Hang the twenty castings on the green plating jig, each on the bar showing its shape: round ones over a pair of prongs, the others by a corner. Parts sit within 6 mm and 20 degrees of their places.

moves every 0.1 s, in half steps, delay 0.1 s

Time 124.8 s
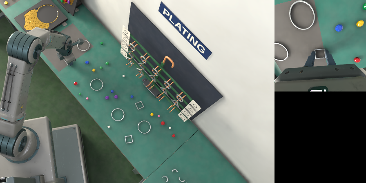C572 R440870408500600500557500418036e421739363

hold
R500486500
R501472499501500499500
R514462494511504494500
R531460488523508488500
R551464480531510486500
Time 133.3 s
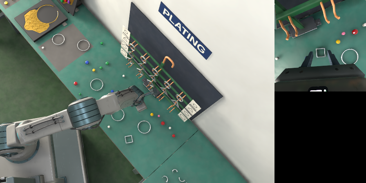C572 R538865348522597510542500409050e478744307

R499524499
R499514501
hold
R500502500
hold
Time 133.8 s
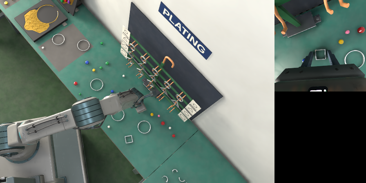C572 R538870348522597510542500409050e479747308

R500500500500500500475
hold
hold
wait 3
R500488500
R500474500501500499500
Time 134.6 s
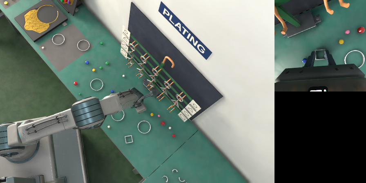C572 R538869348522597510542500409036e479746308

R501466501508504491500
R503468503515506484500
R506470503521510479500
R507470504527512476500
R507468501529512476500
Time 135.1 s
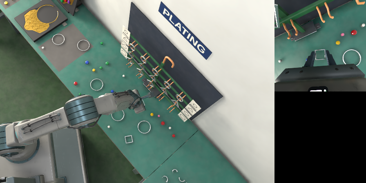C572 R539861348537590522537508407036e473738308

R507468499531510477500
R507468496531510477500
R507470496532510476500
R507468496532510476500
R508468494532510479500
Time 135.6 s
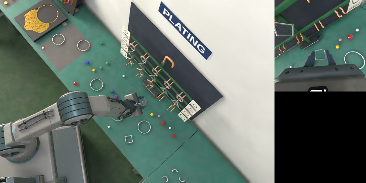C572 R541853348557571541532526409036e469734308

R511468491532508479500
R511466494534508477500
R513466493534508477500
R514462491535508478500
R514462491535508478500
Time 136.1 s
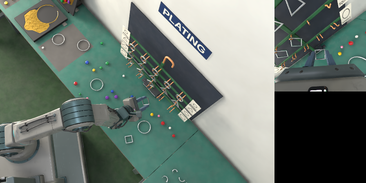C572 R544844346572544553533546417036e473736302

R514462491535508478500
R515462493534508477500
R515462493534506477500
R517462491534506477500
R517464491534506480500
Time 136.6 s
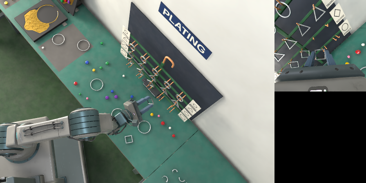C572 R548834344581512557539562432036e479743296

R520466497534506480500
R521468501532506479500
R520476505527506481500
R516484507518504487500
R510492507510502493500
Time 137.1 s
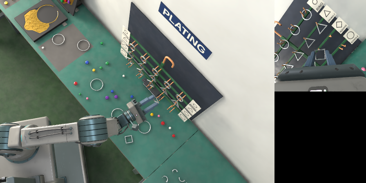C572 R553827344584484552547571447036e484753294

R507498504
hold
hold
hold
R510500510
R521500518
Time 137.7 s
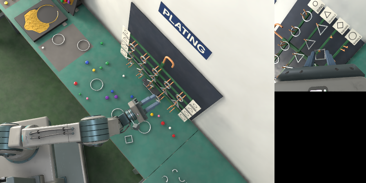C572 R554827345584483552547571447036e485754294

R527502524
R526506522
R519512515
R511520511
R504518504
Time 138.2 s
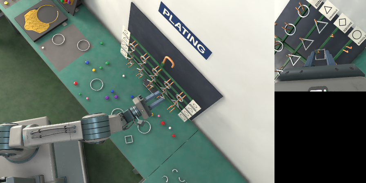C572 R560829350584483552547571447036e487758297

R501512501
hold
hold
hold
R500502500500500500514
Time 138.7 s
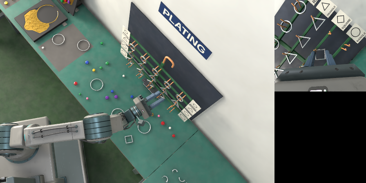C572 R560831350584483552547571448036e487760298

hold
hold
R500498500
hold
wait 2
R486502492
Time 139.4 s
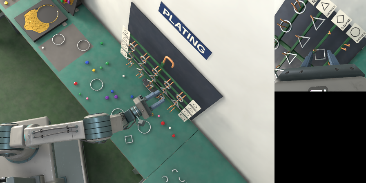C572 R561831350584482552547571448050e487760298

R474506483497502503500
R469516472487502510500
R471526469476504516500
R473536465468504519500
R477542466465504522500e480460497
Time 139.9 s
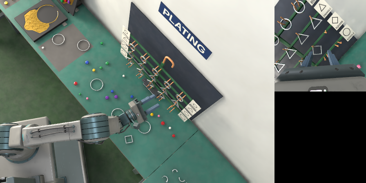C572 R553836343586498551539566436050e484753297

R486546466466504523500
R495546468466504523500
R503548475466504523500
R507546476466504526500
R508544474468502527500
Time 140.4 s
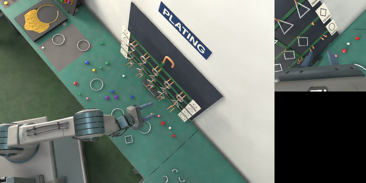C572 R552848336584531544524551417050e480746299

R508542472469502526500
R503538469469500526500
R498530467469500529500
R490520462471498530500
R481516459473498530500
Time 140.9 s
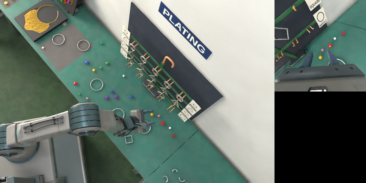C572 R552857327573561531514531406050e476740302

R473512456473496530500
R467510456475496531500
R460508455475494534500
R453508454478494534500
R449506452479494536500
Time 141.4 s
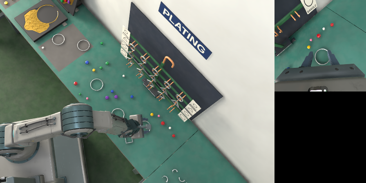C572 R543860316550585518512514402050e471734297

R444508454481494537500
R444504457482492536500
R443502461483492537500
R447498465485492538500
R453498471486492537500
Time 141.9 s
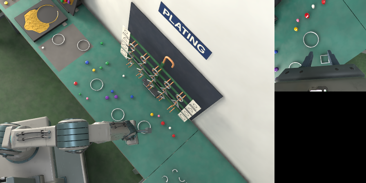C572 R528860305519598505516502401050e470732284

R464502479489492531500
R476504487492494526500
R489506494494496517500
R496508499499498507500
hold
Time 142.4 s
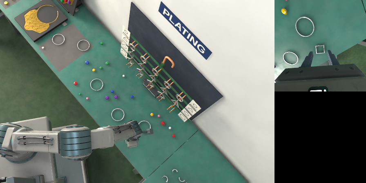C572 R523861302500600500520500402050e472735280

hold
hold
R500514500
R500530500
R500540500
R500536500
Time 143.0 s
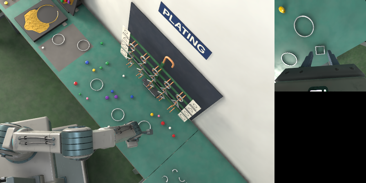C572 R523866302500600500520500402050e475738281

R500524500
R500514500
hold
hold
R499500501500500500475
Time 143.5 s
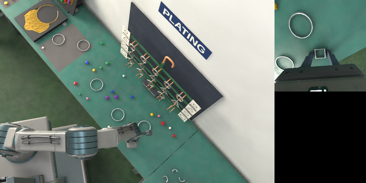C572 R523870302500600500520500402050e476740282

hold
R500500500
hold
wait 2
R500486500
R501472501500502497500
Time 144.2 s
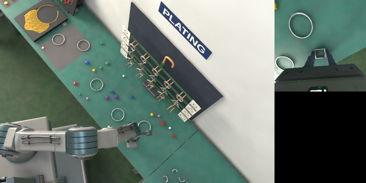C572 R523870302500600500520500402036e476740282

R506466508504506484500
R511468520508508472500
R519468527512510465500
R521468530514512463500
R526470534515510465500
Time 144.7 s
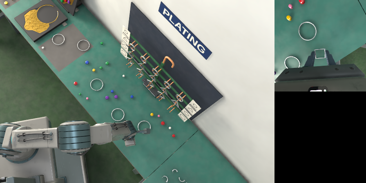C572 R526862306521598506514503401036e469730288

R527468538518508464500
R530468538521508467500
R534468536524508467500
R536468535524506467500
R538466535524504467500
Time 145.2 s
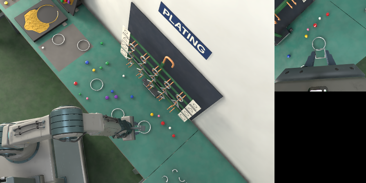C572 R534854315550584519509517402036e465727296

R540464531527502470500
R544464529529502470500
R544464526529500470500e520516483
R544462524531498471500e522520480
R545462519531498474500e524524470
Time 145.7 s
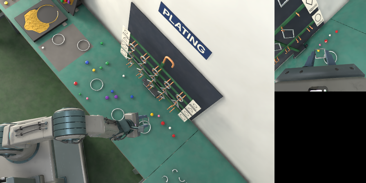C572 R545845323570561536515537408036e468730292

R545462517532496476500
R545462517532494476500
R545462514534492477500
R543464511535492478500
R538466510537490480500
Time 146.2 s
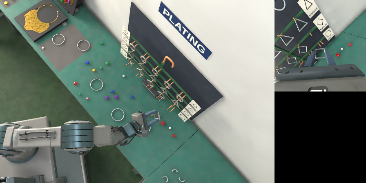C572 R557835327578532553529557423036e475739282

R535470510535490481500
R533474510534488483500
R526482511528490486500
R518488510520492489500
R511494508
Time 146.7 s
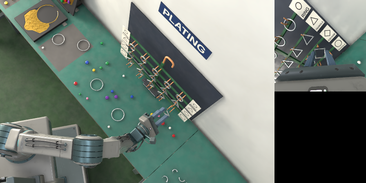C572 R565828330576503565545570445036e482751275

R507498507504498499500
hold
R501500501
hold
hold
R510498510499500499500
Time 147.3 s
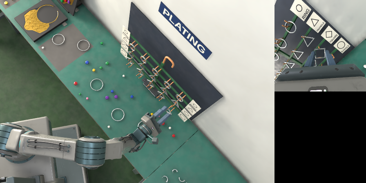C572 R567828331575500566547571447036e483752275

R521496518
R527500524
R526506522
R517514517
R511518511
